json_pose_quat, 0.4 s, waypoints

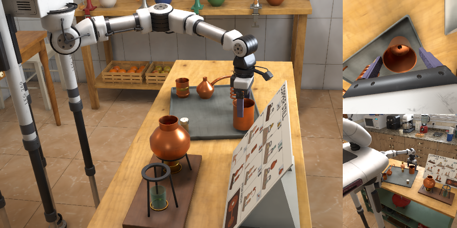R 868 88 910, 0 0 -100, -1 -100 0, 99. Base. Camera 1115 -1192 1592, -33 81 -48, 94 34 -6
{"arm": {"position": [0.868, 0.088, 0.910], "rotation": [0.002, -1.000, 0.003, -0.001], "gripper": 0.099}, "base": [0.000, 0.000, 0.000]}

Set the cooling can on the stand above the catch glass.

{"arm": {"position": [0.868, 0.088, 0.911], "rotation": [-0.005, -1.000, 0.002, 0.003], "gripper": 0.067}}
